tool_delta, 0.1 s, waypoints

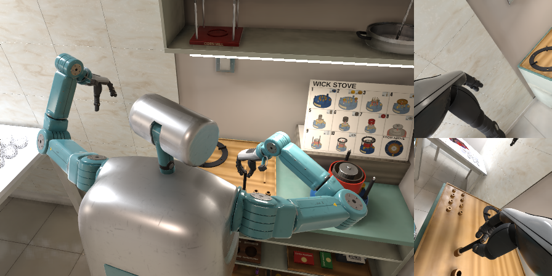R 136 803 786, 0 100 -1, -75 0 66, 13, tips 16 33 125, 24 60 126, 7 62 125. L -425 583 988, 0 100 0, -32 0 -95, 96, tips 15 12 123, 21 -106 124, 4 -106 125. Base. Camera 940, -1 62 78, 100 2 0

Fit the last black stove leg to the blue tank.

R500500502499499500487t500507500i500491500m500493500 L500500500 B500500500
